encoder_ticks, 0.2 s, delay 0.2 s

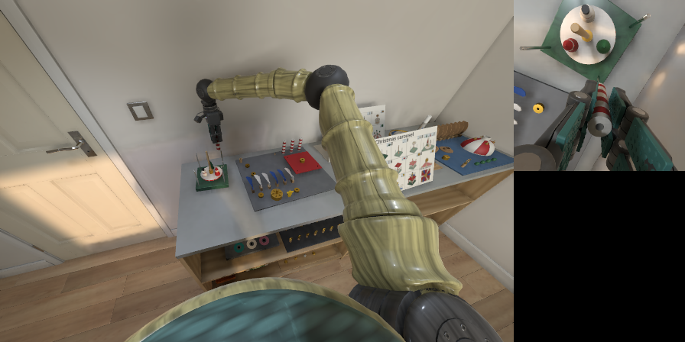R joints 110 23 62 71 114 79 127, 912 -103 1022, -1 -1 -100, 100 9 -1, 16. Torso joints 634. Base. Head -21 42. Camera 128 -30 1488, 69 -26 -68, -35 -94 0
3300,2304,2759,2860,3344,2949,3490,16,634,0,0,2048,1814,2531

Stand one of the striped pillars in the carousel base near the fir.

3299,2315,2756,2872,3336,2935,3491,10,634,0,0,2048,1814,2531
